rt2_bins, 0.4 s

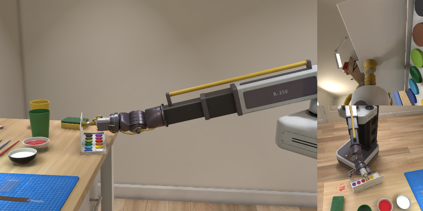R 636 613 74, 53 85 -2, -1 -2 -100, 0. Camera -455 1246 451, 72 -65 -24, -67 -74 2

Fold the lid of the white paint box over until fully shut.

0 121 116 126 178 98 124 255
